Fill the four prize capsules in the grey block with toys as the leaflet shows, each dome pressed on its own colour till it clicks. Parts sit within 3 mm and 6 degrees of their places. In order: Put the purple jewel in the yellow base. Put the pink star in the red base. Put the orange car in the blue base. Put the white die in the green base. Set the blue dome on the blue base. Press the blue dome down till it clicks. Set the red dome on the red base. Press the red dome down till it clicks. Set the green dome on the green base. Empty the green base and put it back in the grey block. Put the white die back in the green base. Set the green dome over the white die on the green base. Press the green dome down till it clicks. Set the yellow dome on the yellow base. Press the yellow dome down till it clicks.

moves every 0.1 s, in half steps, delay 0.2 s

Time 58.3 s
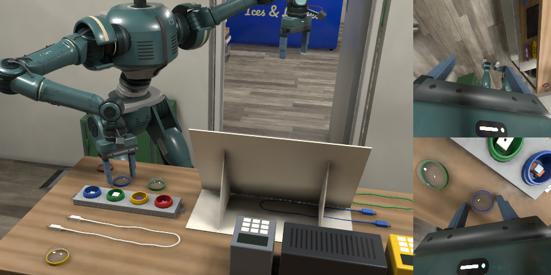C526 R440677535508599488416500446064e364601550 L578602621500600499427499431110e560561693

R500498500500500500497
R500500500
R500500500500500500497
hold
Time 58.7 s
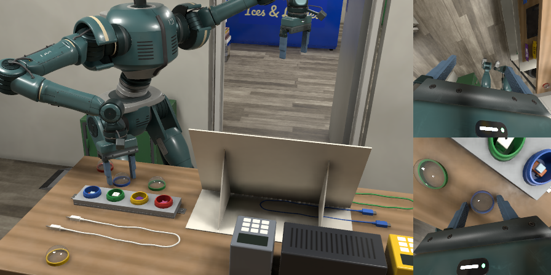C526 R440677535508599488416500446061e364601550 L578602621500600499427499431110e560561693

R500500500500500500497
hold
R500500500500500500497
hold
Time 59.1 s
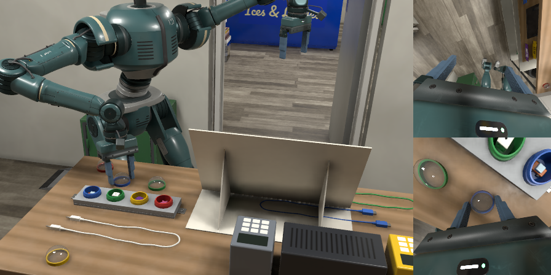C526 R440677535508599488416500446055e364601550 L578602621500600499427499431110e560561693

R500500500500500500497
hold
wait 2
R500482500500498500500
R498460497500494500500
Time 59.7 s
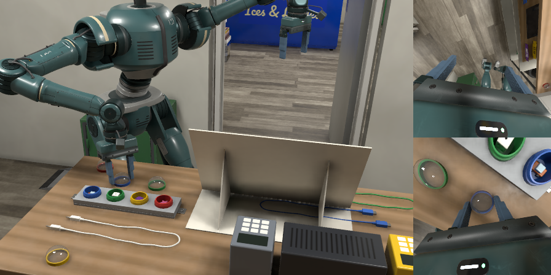C526 R440677535508599488416500447051e364601550 L578602621500600499427499431110e560561693

R492434488500474500500
R485420477500454500500
R471430459502440499500
R459454446502436499500
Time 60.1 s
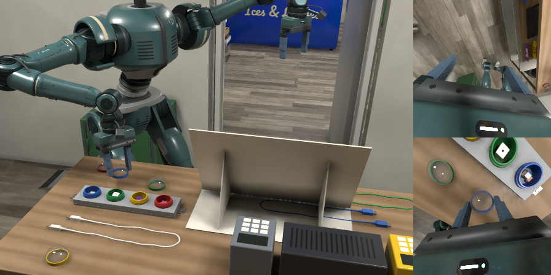C526 R439667533509599488423500436051e361599551 L578602621500600499427499431110e560561693

R450478432500432500500
R448500429500436500500
R452522436500452500500
R464536449500472500500
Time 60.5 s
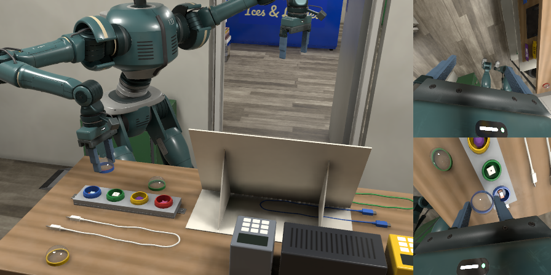C526 R430658521514599494460500408051e355595556 L578602622500600499427499431110e560561693

R480538473498486501500
R492532488
R498518497
hold
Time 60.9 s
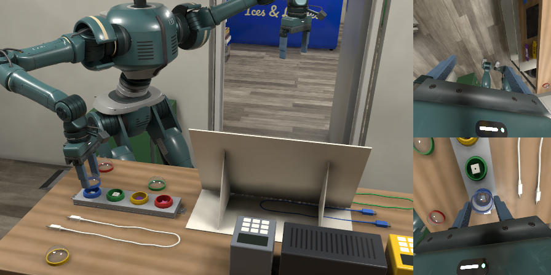C526 R424665512515599497478500402051e355595556 L578602621500600499427499431110e560561693

hold
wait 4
R503504501
R503506501
R502506499
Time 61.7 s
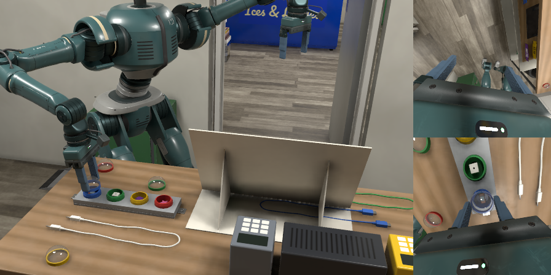C526 R423667512515599497478500402051e355596556 L578602621500600499427499431110e560561693

hold
hold
hold
hold
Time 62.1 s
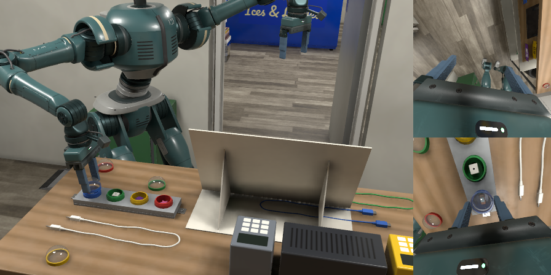C526 R424668512515599497478500402051e355596556 L578602621500600499427499431110e560561693

hold
hold
R500504500
R500508500
R500510500
R500508500
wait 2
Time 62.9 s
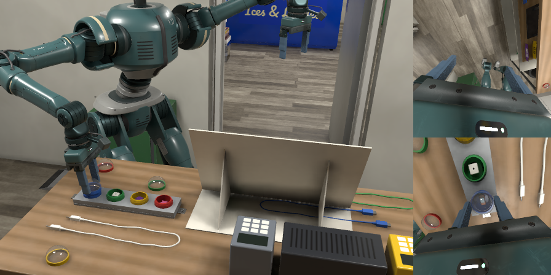C526 R424669512515599497478500402051e355596556 L578602621500600499427499431110e560561693

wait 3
R500502500
R500504500500500500507
hold
hold
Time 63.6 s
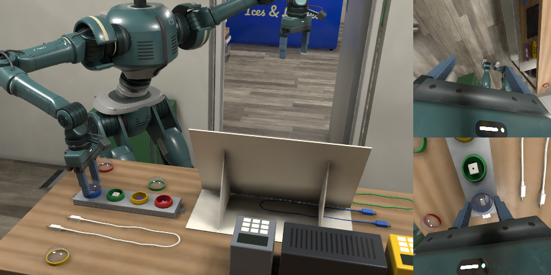C526 R424670512515599497478500402051e356596556 L578602621500600499427499431110e560561693

hold
R500498500501500502500
R500484500502500511500
R500472500505500518500
R500468500504500521500e523498480
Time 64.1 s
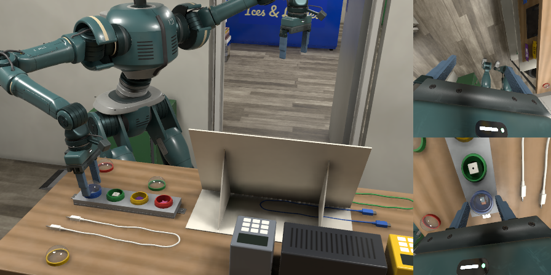C526 R424670512514599497478500402058e356596555 L578602621500600499427499431110e560561693

R498476501504500517500e519494482
R500484500
R500494500502500503500
hold
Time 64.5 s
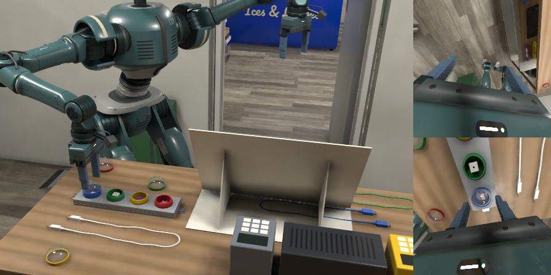C526 R424664512501600500478500402058e360596552 L578602621500600499427499431110e560560693

hold
R500502500500500500466
hold
hold
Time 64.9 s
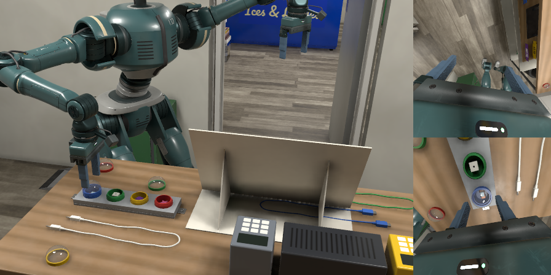C526 R424663512500600501478501402058e361596552 L578602621500600499427499431110e560561693

hold
hold
hold
hold
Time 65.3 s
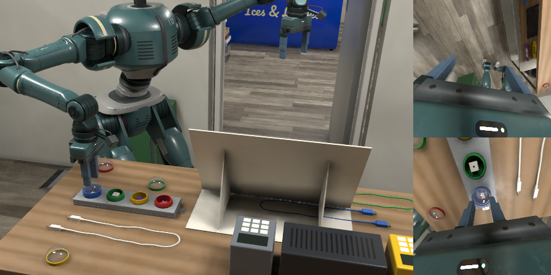C526 R424663512500600501478501402029e361596551 L578602621500600499427499431110e560561693

R498508501
R498516501
R500520500
R500522500
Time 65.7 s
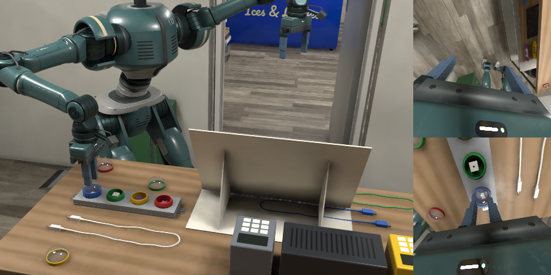C526 R424665512500600501478501402024e361596551 L578602622500600499427499431110e560561693

R500530500
R497534499
hold
hold
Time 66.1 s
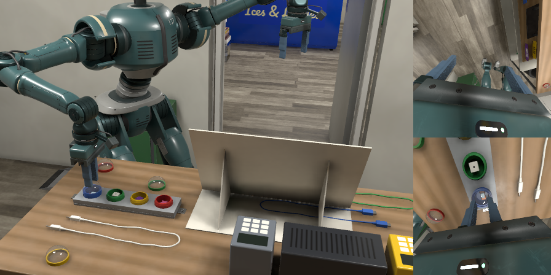C526 R424665512501600500478500402025e361596551 L578602622500600499427499431110e560561693

hold
hold
R498516501
R500500500498500501535
R502488499
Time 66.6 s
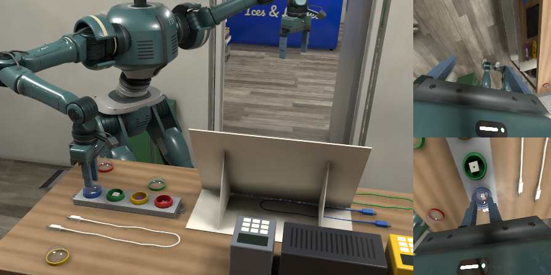C526 R424665512501600501478501402025e361597551 L578602622500600499427499431110e560561693

R503478501
R501480502
hold
hold
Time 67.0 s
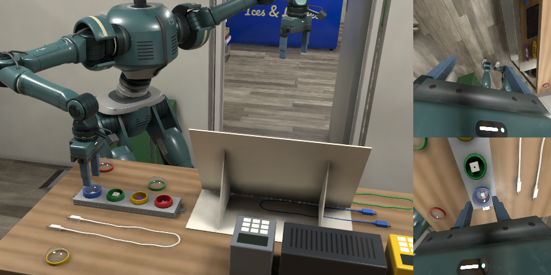C526 R424662512500600500478500402050e361596552 L578602622500600499427499431110e560561693

hold
hold
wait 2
R500514500
R498526501
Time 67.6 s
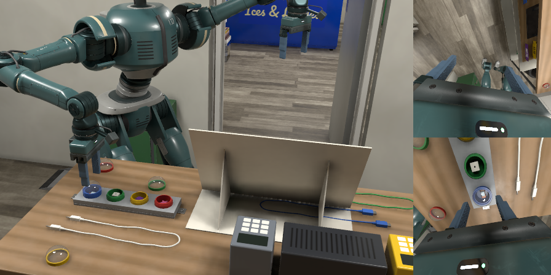C526 R424662512500600500478500402060e360596552 L578602621500600499427499431110e560561693

R498534501
R498534501
R500530500
R500522500
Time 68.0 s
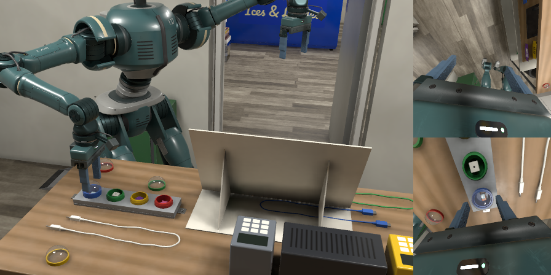C526 R424667513500600500478500402060e361597552 L578602621500600499427499431110e560561693

R500510500
hold
R500500500
R500500500500500500497
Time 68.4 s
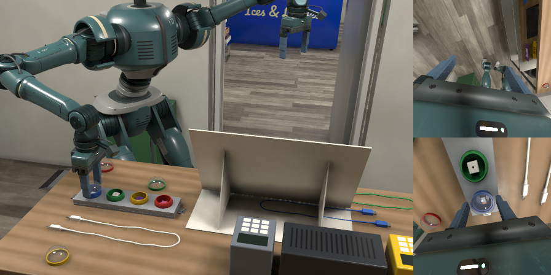C526 R424671513500600500478500402060e361598551 L578602621500600499427499431110e560561693

R500500500501500502496
hold
R500500500500500500497
hold
R500500500500500500497
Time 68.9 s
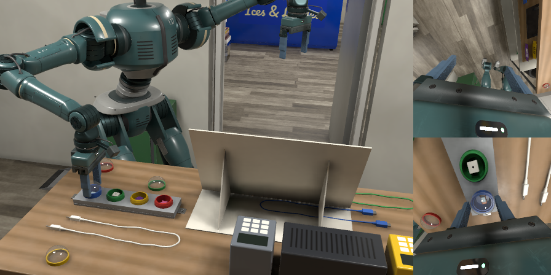C526 R424671513500600500478500402056e362598551 L578602621500600499427499431110e560561693

hold
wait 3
R499500503500502500500
R499500503500504500500
hold
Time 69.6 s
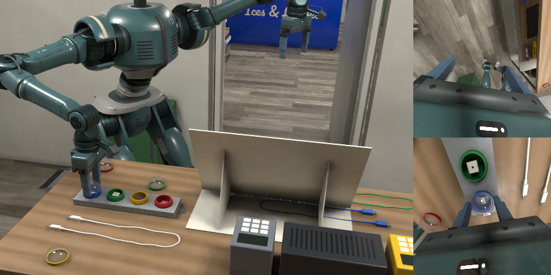C526 R424671512500600500478500402051e362598551 L578602621500600499427499431110e560561693

R499500503500502500508
hold
hold
hold
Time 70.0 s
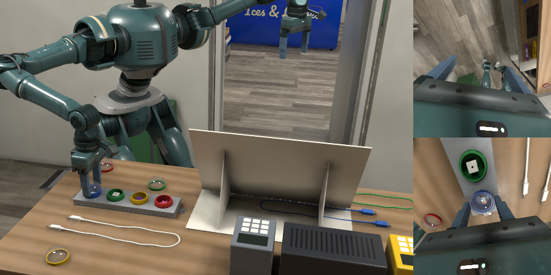C526 R424671513500600500476500403059e361598551 L578602621500600499427499431110e560561693

R499498498
R500480500
R500462500
R500456500
R500464500
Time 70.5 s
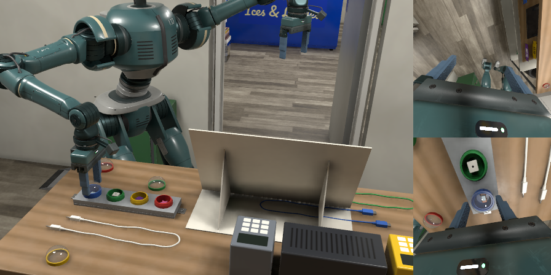C526 R424668513500600500476500403059e361597551 L578602621500600499427499431110e560561693

R500478500
hold
hold
hold
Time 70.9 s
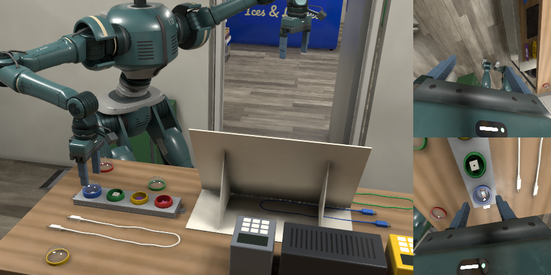C526 R424662513500600500476500403059e360596552 L578602622500600499427499431110e560561693

hold
R502514499
R501528497
R501534497
R499534498
R500528500
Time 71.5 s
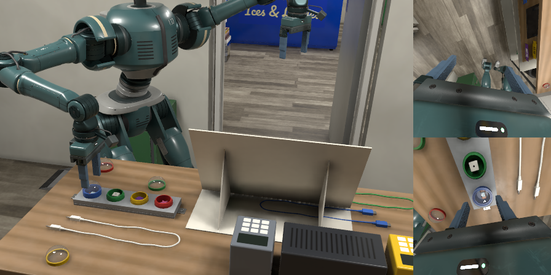C526 R424665513500600500476500403059e361597552 L578602622500600499427499431110e560561693

R500520500
R500510500
hold
hold
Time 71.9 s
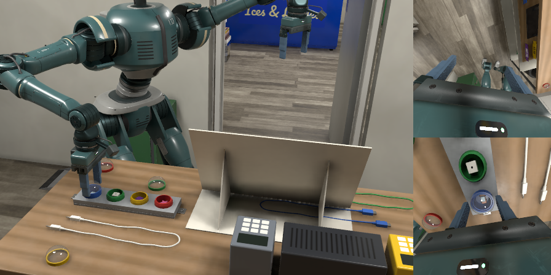C526 R424671512500600500476500403059e362598551 L578602621500600499427499431110e560561693

R500500500500500500497
R500500500500500500496
hold
R500500500500500500497
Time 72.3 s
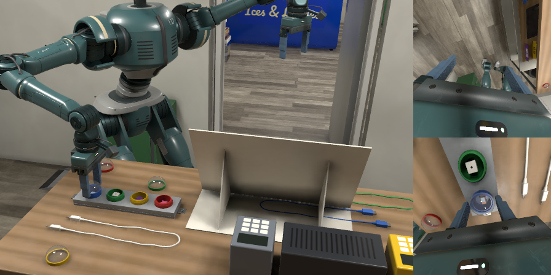C526 R424671512500600500476500403056e362598551 L578602621500600499427499431110e560561693

hold
R500500500500500500497
hold
hold
hold
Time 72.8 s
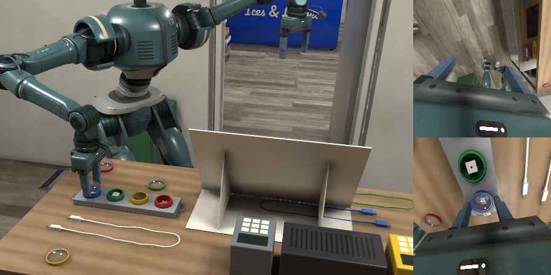C526 R424671512500600500476500403051e362598551 L578602621500600499427499431110e560561693

hold
R500500500500498500500
R500500500500496500500
R500500500500496500500
R500500500500498500508
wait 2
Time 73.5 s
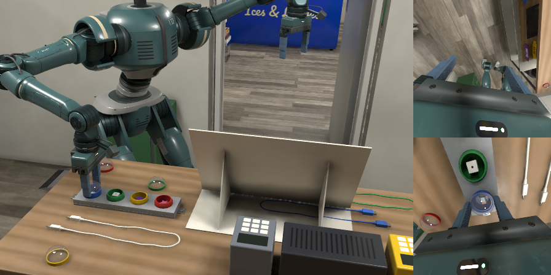C526 R424671512500600500478500402051e362598551 L578602621500600499427499431110e560561693

hold
R500496500
R500480500
R500462500
R500456500
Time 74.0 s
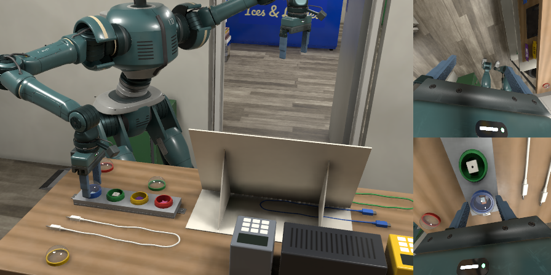C526 R424671512500600500478500402059e362598551 L578602621500600499427499431110e560561693

R500464500
R500478500
hold
hold
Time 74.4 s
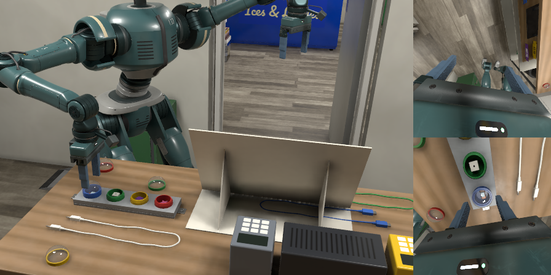C526 R424663512500600500478500402059e360597552 L578602622500600499427499431110e560561693

hold
hold
R500514500
R500528500
R500536500
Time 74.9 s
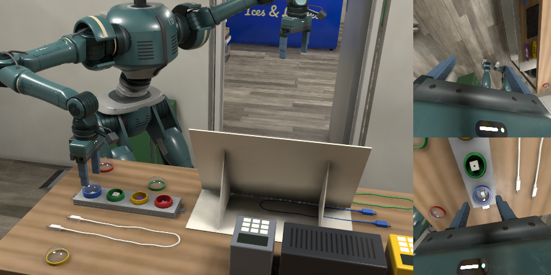C526 R424662512500600500478500402059e360596552 L578602621500600499427499431110e560561693

R500534500
R500528500
R500520500
R498512501
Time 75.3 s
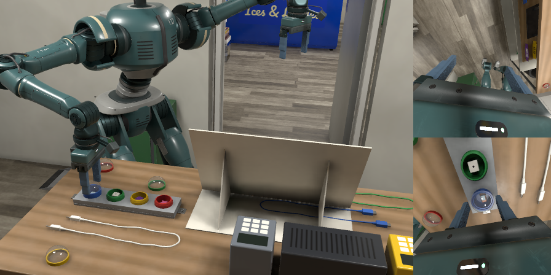C526 R424669513499600500478500402059e361598551 L578602621500600499427499431110e560561693

hold
R500500500
R502498499500500500497
hold
R500500500
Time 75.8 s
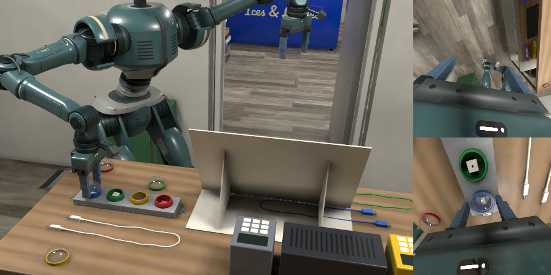C526 R423672513500600500478500402059e361598551 L578602621500600499427499431110e560561693

R500500500500500500497
hold
R500500500500500500497
hold
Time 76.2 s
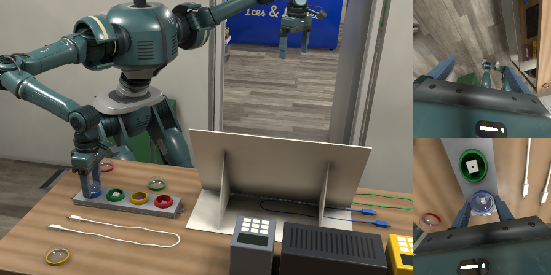C526 R424671512500600500478500402053e362598551 L578602621500600499427499431110e560561693

hold
R500500500500500500497
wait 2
R500490500
R500480500
R500468500
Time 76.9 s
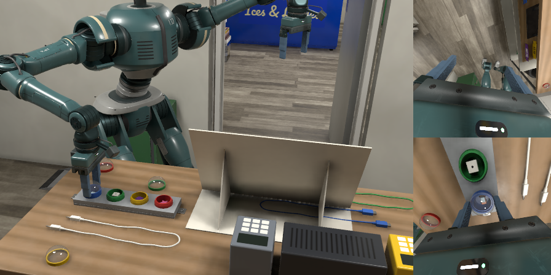C526 R424671512500600500478500402051e362598551 L578602621500600499427499431110e560561693

R500462500499500498500
R498462501491500494500
R499468503484500491500
R499476503481500489500
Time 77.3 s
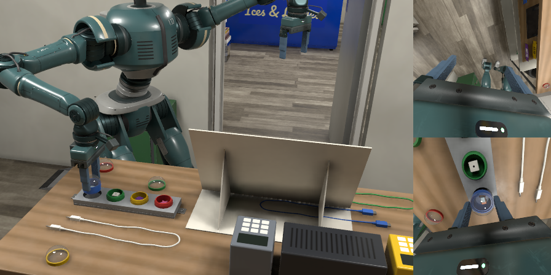C526 R424665512500600500478500402051e360597552 L578602621500600499427499431110e560561693

R497488509481500489500
R477496544488500493500
R463500568
R489500517
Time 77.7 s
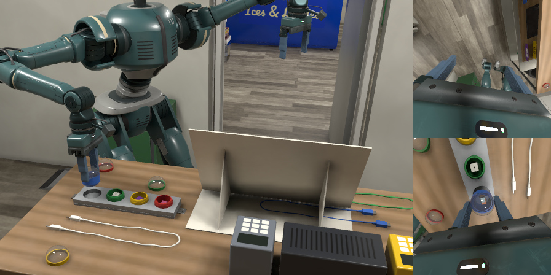C526 R423660513507599487478489403051e354595557 L578602621500600499427499431110e560561693

R528500448500500500500
R533502442
hold
hold
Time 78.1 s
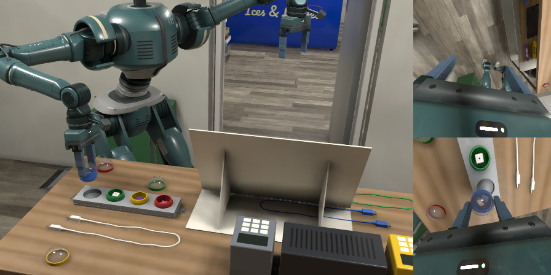C526 R422660516508598485478487403051e351594559 L578602622500600499427499431110e560561693

hold
hold
hold
hold
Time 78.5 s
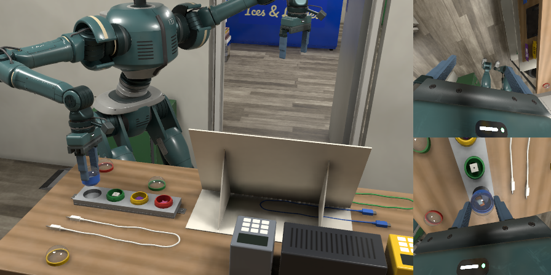C526 R423660513508599485478487403051e353595557 L578602622500600499427499431110e560561693

R501500497509500503500
R499500496521500506500
R502500496526500507500
R501500497526500507500
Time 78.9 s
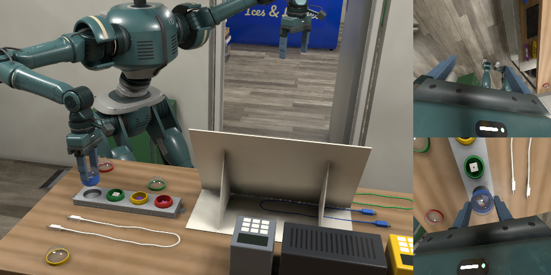C526 R423660513507599489478491403051e354595557 L578602622500600499427499431110e560561693

R503500498523500506500e529500476
R503500493523500506500
R500500474515500504500
R496502462
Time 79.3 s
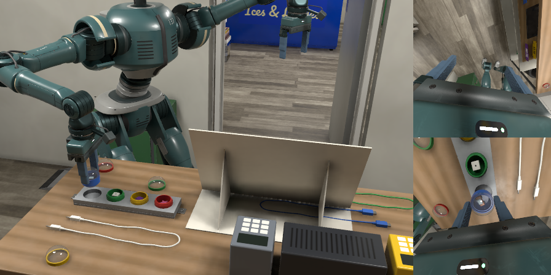C526 R424660512502600508478508403051e360596552 L578602621500600499427499431110e560560693

R499500491
R503498529
R502498532
hold
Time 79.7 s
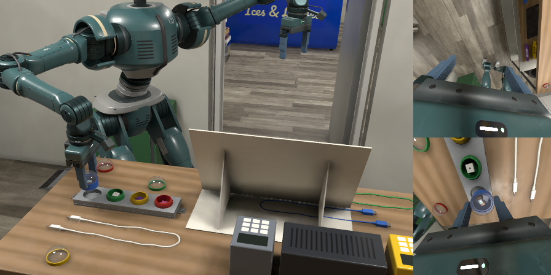C526 R424660509501599513478513403051e365597549 L578602621500600499427500431110e560560694

hold
hold
hold
R502500474501498502500
R503500457501498504500
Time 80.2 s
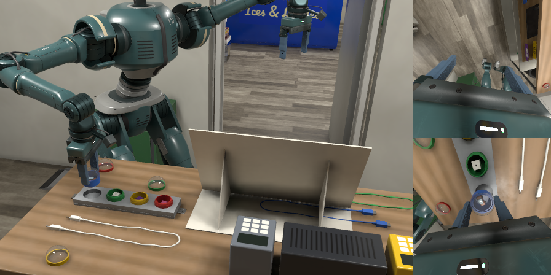C526 R424660512501599512478512403051e363596550 L578602621500600499427499431110e560560694

R502500489499500503500
R498500533
R496500534
R497500514
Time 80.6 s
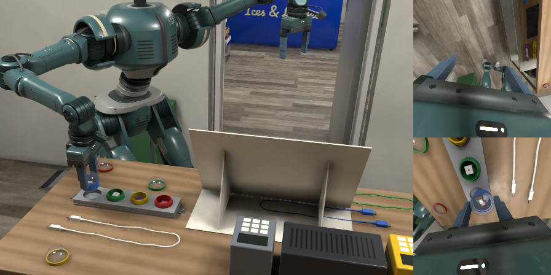C526 R424660508499599513478512403051e366597548 L578602621500600499427500431110e560560694

hold
hold
hold
R500502500496510501500
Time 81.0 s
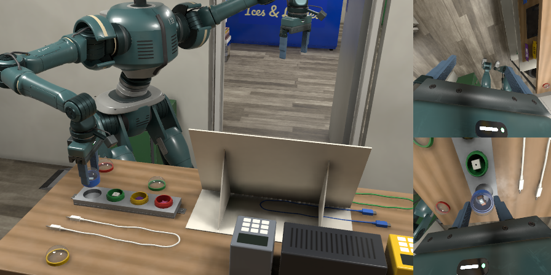C526 R424660512499599512478512403051e364597550 L578602621500600499427499431110e560560694

R500506500490520499500
R501510502486526500500
R501514502486528500500
R500520500488520501500
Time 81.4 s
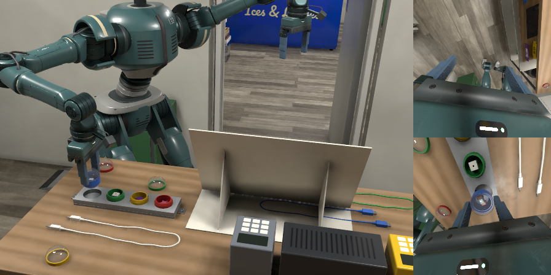C526 R424661512500600508469507405051e362596550 L578602621500600499427499431110e560560694

R500522500493512500500
R500522500497506499500
R500522500
R500522500
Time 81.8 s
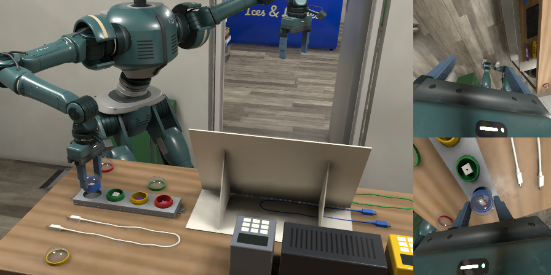C526 R424665512500600500457500410051e361597552 L578602621500600499427499431110e560560694

R498520501
R500516500
R500512500
R500508500
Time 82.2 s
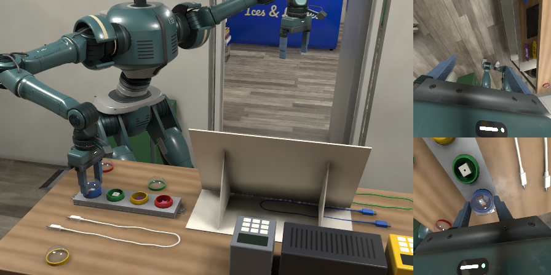C526 R424670512500600500456501410051e361597551 L578602621500600499427499431110e560560694

R500506500
hold
hold
hold
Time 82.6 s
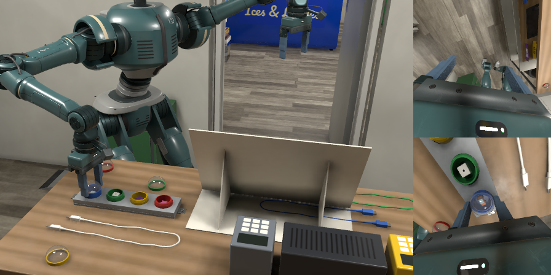C526 R424671512500600500456501410051e361598551 L578602621500600499427499431110e560560694

hold
R501502497
hold
R499500498500500500509
R500500500
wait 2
